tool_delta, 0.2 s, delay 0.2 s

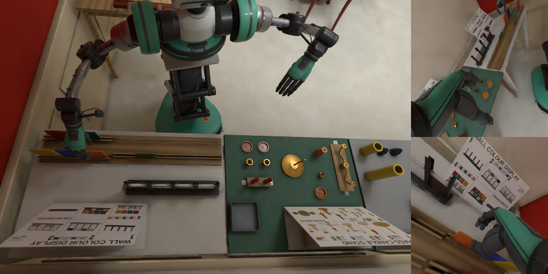R -402 943 282, 0 100 -1, 2 -1 -100, 33, tips 15 23 124, 24 71 126, 6 71 125, -10 40 66, -21 39 59. L 429 775 556, -1 100 0, 64 1 77, 90, tips 15 6 125, 21 -99 125, 4 -99 125, -12 -100 122, -28 -100 105. Base. Camera 1083, 10 93 35, 99 -10 0

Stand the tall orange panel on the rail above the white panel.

R494495518500500501501t499500500m500499500r500500499l500501499 L500501500500500500501t500500500i500500500m500500500r500500500l500500500 B500500500
